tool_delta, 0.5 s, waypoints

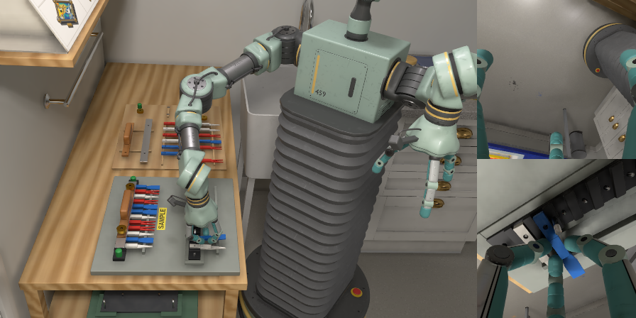R -24 966 994, 16 98 10, 81 -19 56, 16, tips 0 -15 146, 17 9 148, -12 6 147. L 391 558 754, 0 100 0, -81 0 59, 142, tips 0 82 147, 71 -41 147, -71 -41 147. Base. Camera 1818, 4 57 82, 100 -7 0

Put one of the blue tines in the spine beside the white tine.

R501501496500500500508t500494500i502501499m497501500 L500500500500500500500 B500500500
